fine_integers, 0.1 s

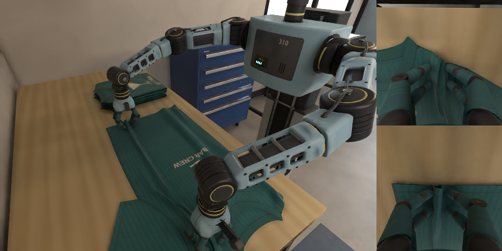R 608 -311 17, 0 0 -100, -100 0 0, 23, tips 18 -18 131, 19 21 131, -19 21 131, -19 -21 131. L 610 286 16, 0 0 -100, 100 0 0, 25, tips 19 19 131, 19 -21 131, -19 -21 131, -19 23 131. Base. Camera 795 478 546, -44 -69 -58, -84 54 0
60757,-31137,1675,-22170,22198,-21,2303,1835,-1826,13135,1857,2097,13104,-1857,2099,13112,-1857,-2069,13138,61010,28570,1636,-22226,-22189,-47,2450,1859,1931,13093,1857,-2140,13100,-1857,-2124,13099,-1857,2281,13100,0,0,0

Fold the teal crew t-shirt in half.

60310,-31132,1493,-22196,22215,37,1321,1835,-1225,13136,1857,1594,13104,-1857,1595,13111,-1857,-1468,13138,60573,28584,1455,-22210,-22187,-25,1556,1859,1430,13093,1857,-1638,13100,-1857,-1621,13098,-1857,1781,13100,-1,2,-3
